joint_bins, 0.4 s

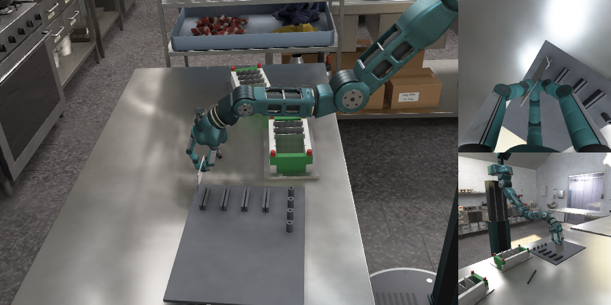R joints -6 36 60 -12 -42 -166, 700 43 138, 26 -1 -97, -96 6 -26, 0, tips 0 -10 153, 6 3 151, -6 3 152. Torso joints 799. Base. Camera 490 1200 953, 9 -83 -55, -100 -7 -6

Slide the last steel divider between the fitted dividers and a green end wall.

128 128 141 130 115 124 2 128 128 128 128 128 128 128 128 128 128 128 128 128
